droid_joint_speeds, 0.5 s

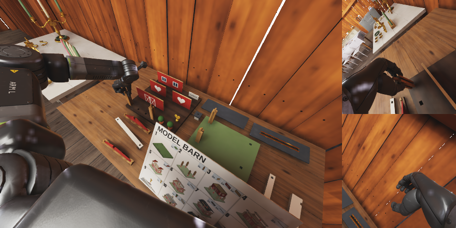R joints 76 93 -36 122 -93 60 -155, 409 -370 1291, 49 9 -86, 85 15 50, 40, tips 15 20 124, 21 74 125, 4 74 125, -12 75 122, -27 77 109. L joints 98 60 -121 93 57 -80 118, 480 466 915, 0 0 -100, -25 -97 0, 16, tips 14 -34 125, 22 -65 125, 3 -65 124, -10 -40 66, -21 -39 59. Torso joints 342. Base. Head 22 51. Camera 67 28 1427, 57 24 -79, 38 -93 0

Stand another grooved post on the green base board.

[0.00, 0.00, 0.00, 0.00, 0.00, 0.00, 0.00, 0.59, 0.000, 0.000, 0.000, 0.000, 0.000, 0.000, 0.000, 0.000, 0.000, 0.000, 0.000, 0.000, 0.000, 0.000, 0.000, 0.24, 0.04, 0.06, 0.25, 0.04, -0.12, -0.25, 0.99, 0.000, 0.000, 0.000, 0.000, 0.000, 0.000, 0.000, 0.000, 0.000, 0.000, 0.000, 0.000, 0.000, 0.000, 0.000, 0.000, 0.000, 0.000, 0.000, 0.00, 0.00]
